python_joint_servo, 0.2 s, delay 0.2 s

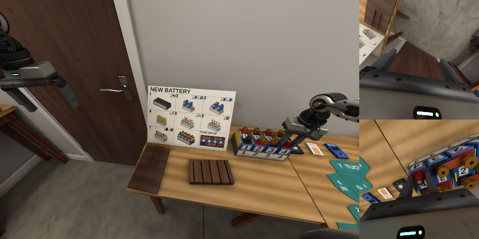R joints 101 88 -119 89 -89 72 -151, 353 -534 113, 0 0 -100, 47 88 0, 31. L joints 107 53 -94 83 -81 101 -149, 490 320 322, 0 0 -100, 0 100 0, 110. Torso joints 461. Base. Camera 122 -14 540, 73 -13 -67, -17 -98 0
right.servo_j([1.760, 1.536, -2.071, 1.559, -1.561, 1.261, -2.628])
right.gripper.move(0.031)
left.servo_j([1.875, 0.920, -1.641, 1.447, -1.408, 1.764, -2.604])
left.gripper.move(0.110)
torso.move(0.461)
base.move(0.000, 0.000, 0.000)

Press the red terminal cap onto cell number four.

right.servo_j([1.800, 1.564, -2.009, 1.586, -1.573, 1.361, -2.626])
